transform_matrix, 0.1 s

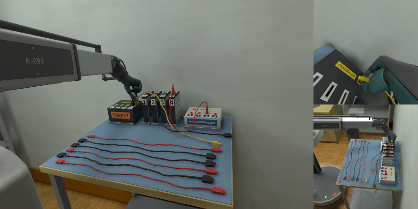R 871 133 111, -2 -23 -97, 99 -13 1, 0, tips 13 39 122, 16 62 122, 7 33 70, -8 29 64, -18 31 56. Base. Camera 1 -329 386, 88 35 -31, 34 -94 -9
matrix: 0.130 0.991 -0.020 0.871 0.965 -0.131 -0.226 0.133 -0.227 0.010 -0.974 0.111; gripper: 0.000; thumb: 0.013 0.039 0.122; index: 0.016 0.062 0.122; middle: 0.007 0.033 0.070; ring: -0.008 0.029 0.064; little: -0.018 0.031 0.056
base: 0.000 0.000 0.000

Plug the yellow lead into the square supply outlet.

matrix: 0.117 0.993 -0.033 0.870 0.931 -0.121 -0.345 0.132 -0.347 0.010 -0.938 0.114; thumb: 0.015 0.051 0.118; index: 0.018 0.049 0.119; ring: -0.009 0.029 0.062; little: -0.017 0.031 0.057
